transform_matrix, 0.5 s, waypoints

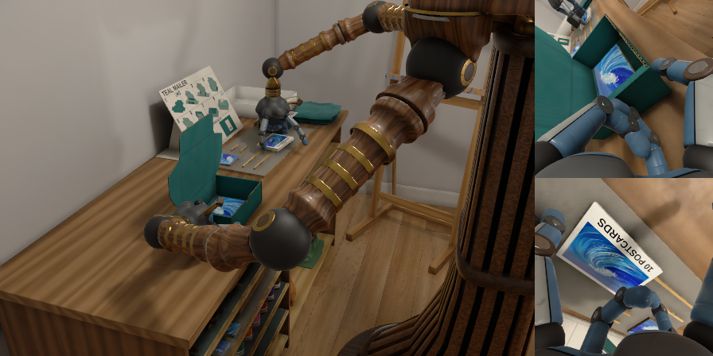R 703 -530 45, 0 1 -100, 13 99 1, 167, tips 0 -115 177, 139 0 161, 0 72 179, 26 0 113. L 644 126 46, -2 -92 -40, -100 1 1, 154, tips 0 67 181, -28 0 107, 0 -107 176, 16 0 138. Base. Camera 46 1281 803, 32 -84 -43, -94 -35 0
right matrix: -0.992 0.127 -0.002 0.703 0.127 0.992 0.009 -0.530 0.003 0.008 -1.000 0.045; gripper: 0.167; thumb: 0.000 -0.115 0.177; index: 0.139 0.000 0.161; middle: 0.000 0.072 0.179; ring: 0.026 0.000 0.113
left matrix: 0.007 -1.000 -0.018 0.644 -0.403 0.014 -0.915 0.126 0.915 0.013 -0.403 0.046; gripper: 0.154; thumb: 0.000 0.067 0.181; index: -0.028 0.000 0.107; middle: 0.000 -0.107 0.176; ring: 0.016 0.000 0.138
base: 0.000 0.000 0.000

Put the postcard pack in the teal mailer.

right matrix: -0.992 0.127 0.002 0.703 0.127 0.992 0.003 -0.530 -0.002 0.003 -1.000 0.036; index: 0.139 0.000 0.162; middle: 0.000 0.072 0.180; ring: 0.025 0.000 0.114
left matrix: 0.004 -1.000 -0.017 0.644 -0.403 0.014 -0.915 0.126 0.915 0.010 -0.403 0.046; gripper: 0.140; thumb: 0.000 0.055 0.179; index: -0.026 0.000 0.114; middle: 0.000 -0.089 0.181; ring: 0.023 0.000 0.125
